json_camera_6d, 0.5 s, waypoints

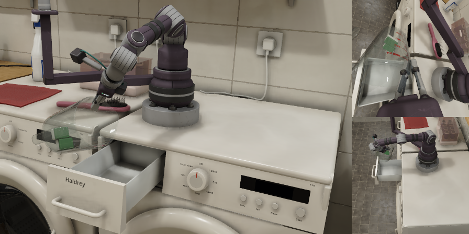R -187 -34 916, -44 42 79, 12 -85 52, 4. Camera 371, 4 -95 -32
{"arm": {"position": [-0.187, -0.034, 0.916], "rotation": [-0.888, -0.326, -0.324, 0.123, -0.847, 0.517], "gripper": 0.004}}

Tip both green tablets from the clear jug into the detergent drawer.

{"arm": {"position": [-0.191, -0.010, 0.919], "rotation": [-0.660, -0.562, -0.498, 0.352, -0.817, 0.457], "gripper": 0.000}}
